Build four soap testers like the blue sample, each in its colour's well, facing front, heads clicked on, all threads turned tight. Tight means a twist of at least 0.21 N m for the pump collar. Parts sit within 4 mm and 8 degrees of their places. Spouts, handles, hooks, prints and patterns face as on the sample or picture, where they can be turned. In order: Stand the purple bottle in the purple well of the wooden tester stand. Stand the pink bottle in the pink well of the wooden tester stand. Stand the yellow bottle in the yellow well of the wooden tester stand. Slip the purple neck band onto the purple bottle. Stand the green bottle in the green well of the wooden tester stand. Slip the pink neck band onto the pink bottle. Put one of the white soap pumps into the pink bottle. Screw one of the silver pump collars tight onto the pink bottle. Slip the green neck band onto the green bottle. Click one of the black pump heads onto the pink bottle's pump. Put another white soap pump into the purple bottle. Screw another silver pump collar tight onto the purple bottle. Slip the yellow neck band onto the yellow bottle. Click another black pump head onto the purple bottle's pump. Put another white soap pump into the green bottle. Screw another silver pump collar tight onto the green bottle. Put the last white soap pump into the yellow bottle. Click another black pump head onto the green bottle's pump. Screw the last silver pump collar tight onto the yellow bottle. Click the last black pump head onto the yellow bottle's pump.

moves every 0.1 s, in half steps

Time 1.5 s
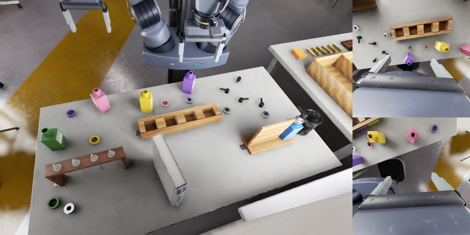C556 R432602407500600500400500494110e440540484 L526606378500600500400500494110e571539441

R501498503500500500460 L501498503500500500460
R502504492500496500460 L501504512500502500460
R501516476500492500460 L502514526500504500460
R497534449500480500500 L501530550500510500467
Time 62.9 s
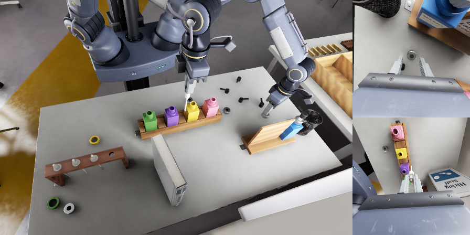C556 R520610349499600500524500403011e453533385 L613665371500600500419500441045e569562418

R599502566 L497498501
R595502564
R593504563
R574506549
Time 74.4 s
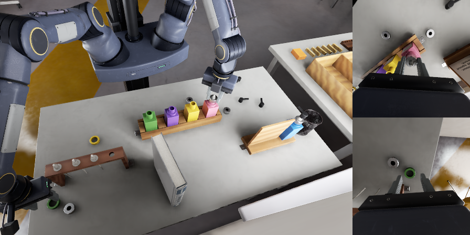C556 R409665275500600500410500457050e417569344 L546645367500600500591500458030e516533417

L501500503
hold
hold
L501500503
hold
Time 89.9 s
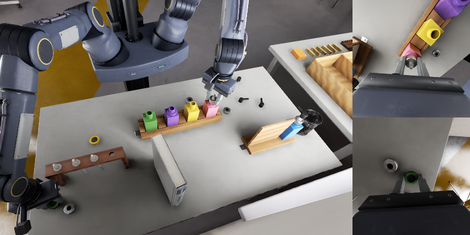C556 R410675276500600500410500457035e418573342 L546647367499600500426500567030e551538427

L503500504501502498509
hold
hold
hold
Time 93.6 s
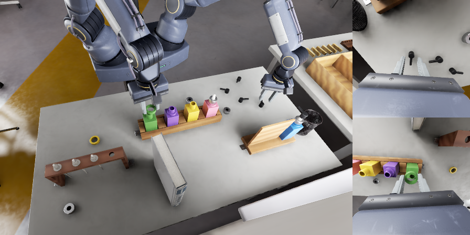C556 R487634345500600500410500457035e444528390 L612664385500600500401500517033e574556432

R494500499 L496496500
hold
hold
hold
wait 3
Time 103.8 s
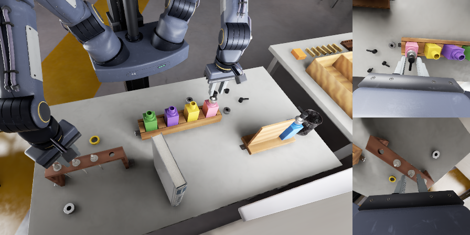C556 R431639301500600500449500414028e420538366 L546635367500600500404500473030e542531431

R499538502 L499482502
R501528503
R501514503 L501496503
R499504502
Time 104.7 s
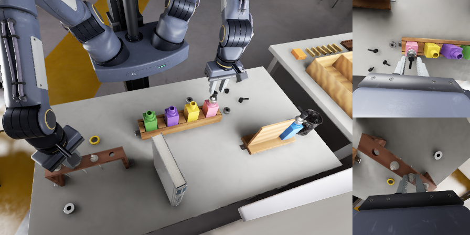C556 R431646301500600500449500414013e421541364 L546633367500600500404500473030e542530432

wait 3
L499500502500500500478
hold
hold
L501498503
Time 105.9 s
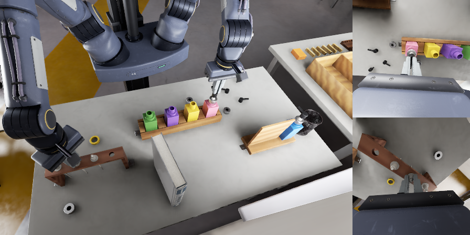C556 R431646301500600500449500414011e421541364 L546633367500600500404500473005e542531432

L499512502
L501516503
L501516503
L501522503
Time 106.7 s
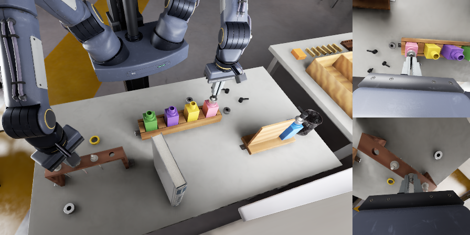C556 R431646301500600500449500414011e421541363 L546635367500600499404500473005e542531431

L502500501500500500500
R502500501
hold
hold
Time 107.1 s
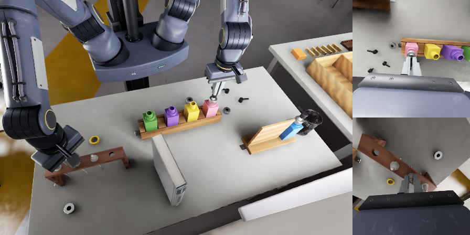C556 R431646301500600500449500414011e421541363 L546635366500600500404500473005e542531431

hold
hold
L500504504
L499506506
L499500506502500501500
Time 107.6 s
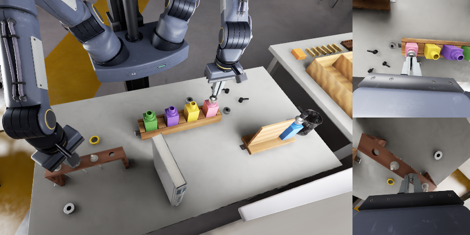C556 R431646301500600500449500414011e421541364 L546635367500600499404500473005e542531431

L499494506502500501524
hold
hold
hold
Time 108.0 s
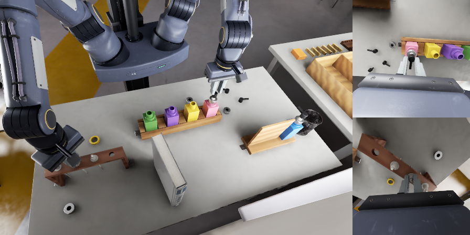C556 R431646301500600500449500414011e421541364 L546634367500600500404500473019e542531432

hold
hold
L499500502
L499512502
L499526502
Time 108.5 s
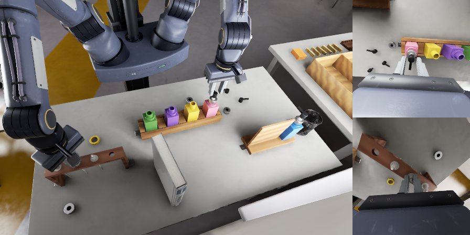C556 R431646301500600500449500414011e421541364 L546636367500600500404500473029e542531431

L501524503
L501514503
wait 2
L499498502500500500478
hold
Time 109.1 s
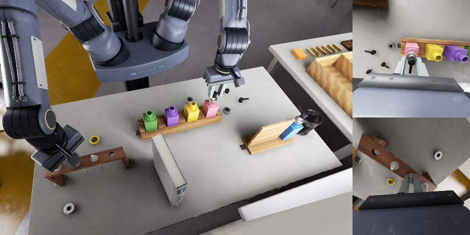C556 R431646301500600500449500414011e421541364 L546639367500600500404500473029e542532429

hold
hold
hold
hold
hold
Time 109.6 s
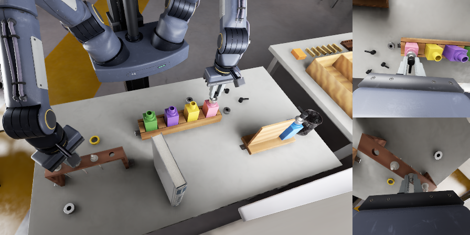C556 R431646301500600500449500414011e421541364 L546639367500600500404500473019e542532429

L501492503
L501486503
L499482502
L499484502
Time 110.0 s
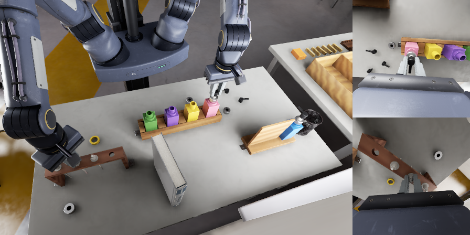C556 R431646301500600500449500414011e421541364 L546636367500600500404500473019e542531431

L499490502
hold
hold
L501508503
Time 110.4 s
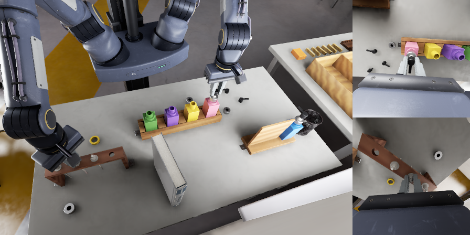C556 R431646301500600500449500414011e421541364 L546636367500600500404500473019e542531431

L501514503
L501514503
L499508502
L499504502
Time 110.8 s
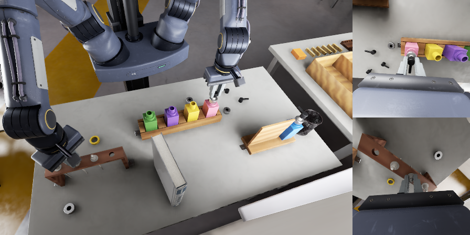C556 R431646301500600500449500414011e421541364 L546638367500600500404500473019e542532430

L499502502500500500514
hold
hold
hold
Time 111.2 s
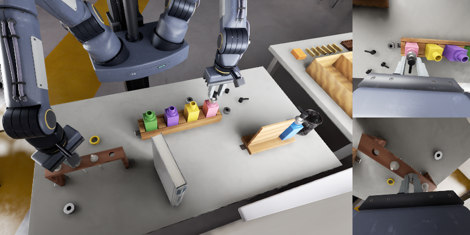C556 R431646301500600500449500414011e421541364 L546639367500600500404500473033e542532429

hold
hold
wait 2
R499482502 L501478503498500499513
R499460502 L503454504498504499500
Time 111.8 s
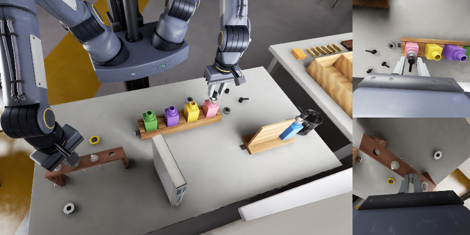C556 R431644301500600500449500414011e421540364 L546636367500600500404500473033e542532430

R499428502 L514440507500518500500
R501402503 L529442513500536500500
R502388501 L554484521500552500500
R506386505 L574536526500566500500
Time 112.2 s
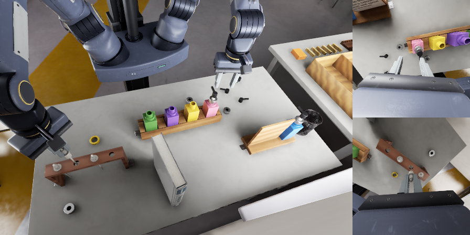C556 R431622301500600500449500414011e418534371 L555629370500600500400500504046e545530437

R531404523 L576578527500578500500
R558430541 L564600524500586500500
R579460556 L545610516500586500500
R593480563 L529614513500580500500
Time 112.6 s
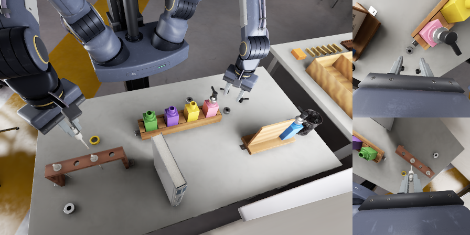C556 R442610308500600500449500414011e419529380 L567648374499600500417499556046e556538433

R598494568 L514594507498560499500
R596498567 L504566505498538499500
R596500567 L501538503498520499500
R598502568 L499520502500508500500
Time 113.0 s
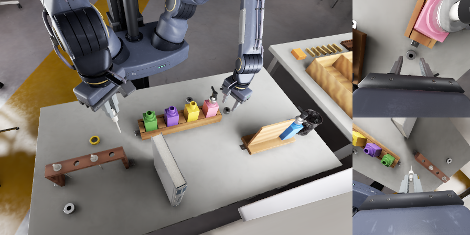C556 R467609324500600500449500414011e423526385 L569665375499600500440500580046e563547427

R598504568 L499506502500502500500
R598504568e546496512
R596502567e550498512
R595502564e550502512
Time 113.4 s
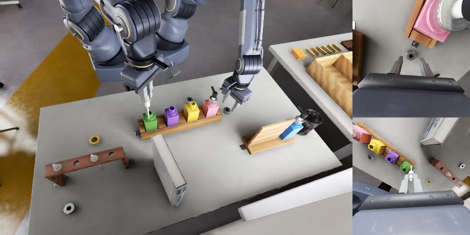C556 R488610339500600500449500414011e432525388 L569665375499600500440500580046e563547426

R595506564
R589508563
R570508552
R551508537
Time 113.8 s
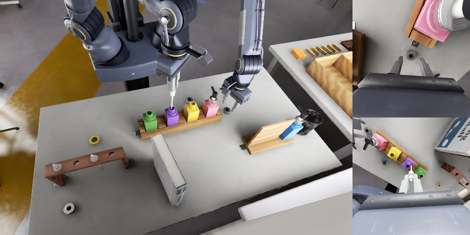C556 R506612351499600500449500414011e443527390 L569665375499600500440500580046e563547426

R526508520
R513506509
R504504505
hold
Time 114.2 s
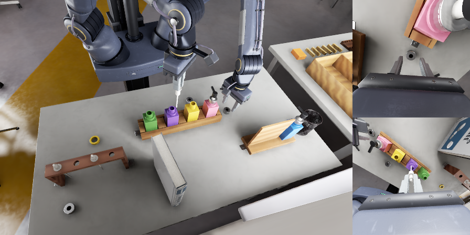C556 R509613352500600500449500414011e446527391 L569665375499600500440500580046e563547426

hold
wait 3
R496498500
R494498499 L498498499
hold
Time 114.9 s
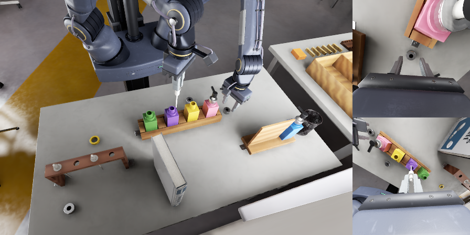C556 R509613352500600500449500414011e446527391 L569665375499600500440500580046e563547426

R497500501
hold
L496500503
hold
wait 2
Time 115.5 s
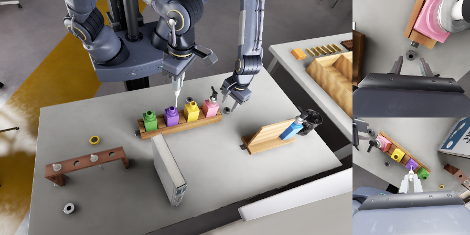C556 R509613352500600500449500414011e446527391 L569665375499600500440500580046e563547426

R484502510 L497512501
R474506516 L497526501501500498500
R478512513 L496534503
R488516505 L497536501
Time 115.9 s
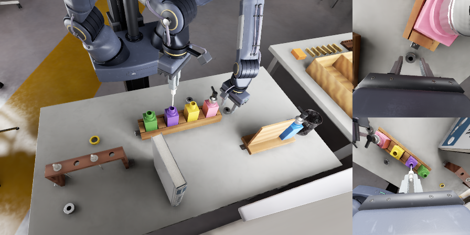C556 R505615354500600500449500414011e443526392 L568670375500600500440500580046e563550423

R496524503 L499528502
R499536502 L499514502500500500479
R499552502 L497506501
R497562501
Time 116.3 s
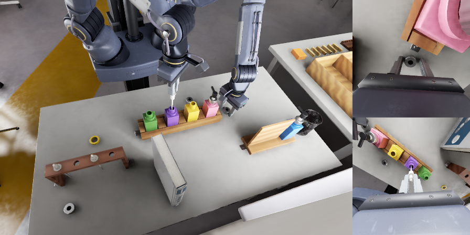C556 R505622354500600500449500414011e446528390 L568675375500600500440500580046e564553421

R497564501 L499498502
R497562501
R499548502
R498536504
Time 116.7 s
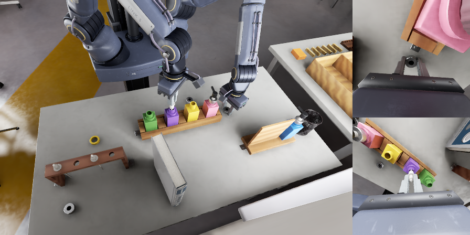C556 R505635354500600500449500414011e451531387 L568675375500600500440500580030e564553421

R497528501 L497498501498500499490
R497524501
R497518501
R499510502
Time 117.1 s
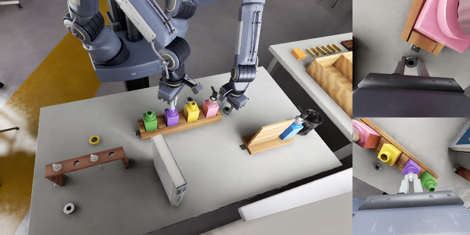C556 R505642354500600500449500414011e453533385 L568675375500600500440500580030e564552421

R499506502
R499504502500500500513
hold
R497502501
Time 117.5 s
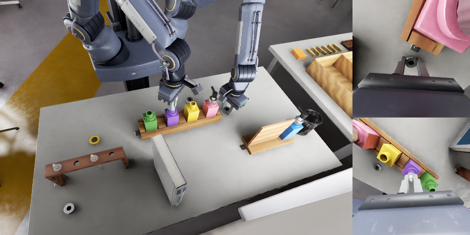C556 R505643354500600500449500414011e454533385 L568675375500600500440500580030e564552421

hold
hold
hold
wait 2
R497470501498500499526 L499490502
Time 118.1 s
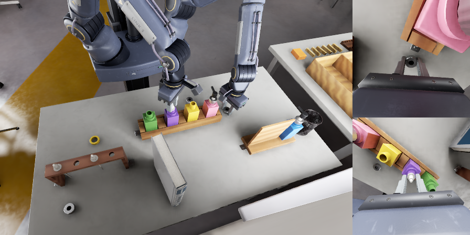C556 R505643354500600500449500414024e454533385 L568675375500600500440500580030e564552421

R491444500 L499478502500496500500
R459448493500500500500 L496446500500482500500
R422470481 L492416498500464500500
R395494473 L486394497500446500500
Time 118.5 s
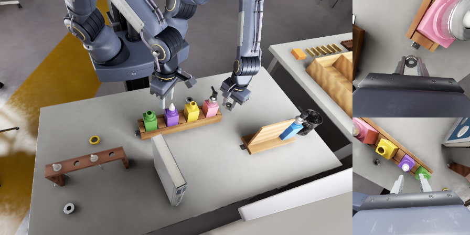C556 R497634352500600500449500414048e444528387 L568664375500600499429501571030e561546426

R381514469 L480384494502434501500
R375526468 L467380490502424501500
R375530468 L455386484500418500500
R375532468 L436400476500412500500
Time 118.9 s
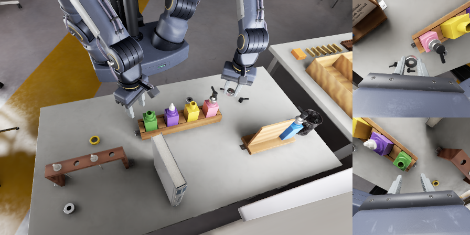C556 R471639345500600500449500414050e429526385 L561639372500600499403500523030e550533435

R379534470 L418420472500412500500
R381538469 L401446465500410500500
R385542471 L389472462500410500500
R391558471 L384488459500412500500
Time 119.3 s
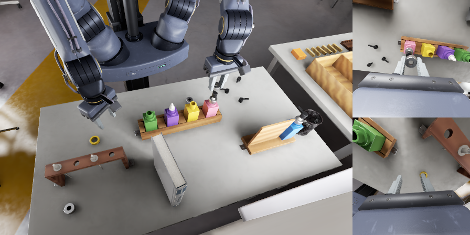C556 R445647338500600500449500414050e419528381 L541626365501600500410501457030e537528433

R406572477 L385496457499418502500
R436574485 L387508458499424502500
R466562492 L394516462499432502500
R487540498 L418524472499448502500
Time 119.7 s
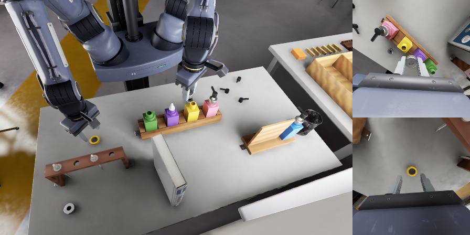C556 R430662334500600500449500414050e417535370 L517628355500600500446500416030e523530423

R497520501 L447530484500466500500
R501506503 L474524494498482499500
L492516498497490501500
hold
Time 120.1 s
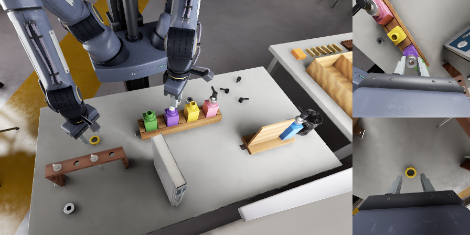C556 R429665334500600500449500414050e417537368 L509633353500600500462500407030e517532419

L503502504
hold
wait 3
R504498502
R505498503 L503498504
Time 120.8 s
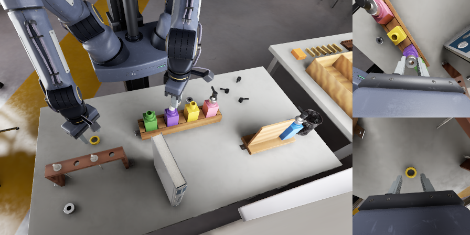C556 R430665334500600500449500414050e417537368 L509633353500600500463500407030e517532418

hold
hold
hold
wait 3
L487506507
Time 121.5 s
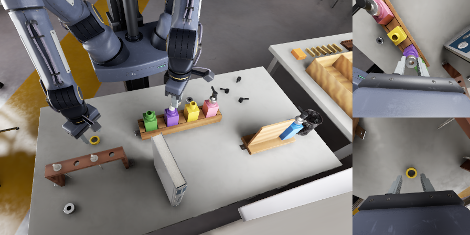C556 R430665334500600500449500414050e418537368 L509633353500600500463500407030e517532419

L477516511
L478530511
L489538508
L495530504
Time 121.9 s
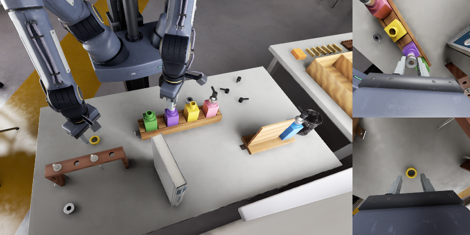C556 R430665334500600500449500414050e418537368 L505640354500600500462500407030e515533416

L501518503
L501510503500496500500
L501506503500490500500
L501504503500482500500
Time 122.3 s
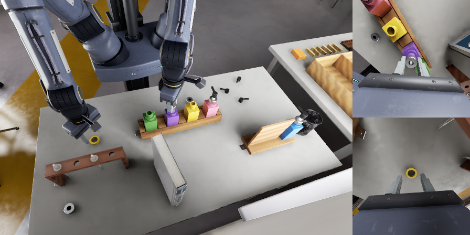C556 R430665334500600500449500414050e418537368 L505643354500600500465500406030e514534415

L501504503500476500500
L501504503500468500500
L501502503500460500500
L501502503500448500500
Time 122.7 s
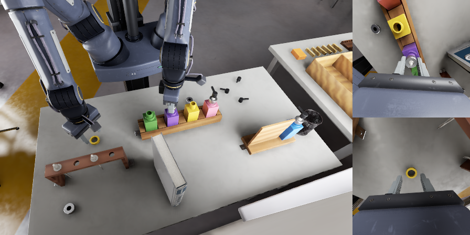C556 R430665334500600500449500414050e418537368 L505644354500600500489500401030e511535414

L501502503500440500500
L501502503500436500500
L501504503500434500500
L501502503500436500500
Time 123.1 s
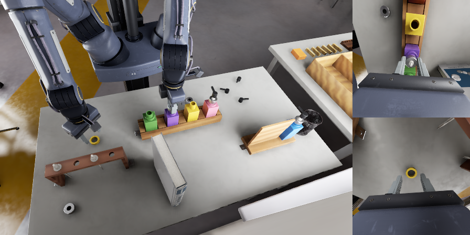C556 R430665334500600500449500414050e418537368 L505645354500600500530500405030e506535414

L499500502498436499500
L501500503498446499500
L501502503500458500500
L501502503499478502500
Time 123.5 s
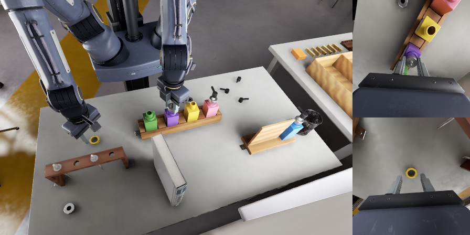C556 R430665334500600500449500414050e418537368 L505645354500600500570500429030e500536414

hold
L501500503500498500500
hold
hold
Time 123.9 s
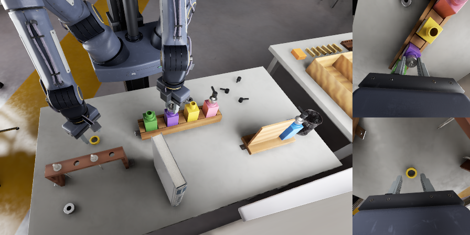C556 R430665334500600500449500414050e418537368 L505645354500600500573500432030e500536414

L501498503
L501498503500510500500
L501500503500550500500
L501500503500592500500
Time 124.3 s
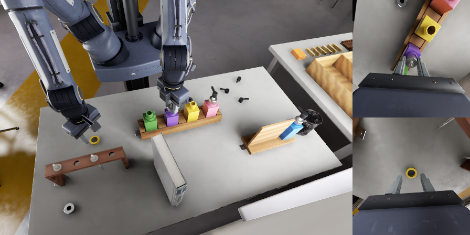C556 R430665334500600500449500414050e418537368 L505646354500600500561500420030e502536414

L501500503500610500500
L502502501500618500500
L502502501500616500500
L501502503500618500500
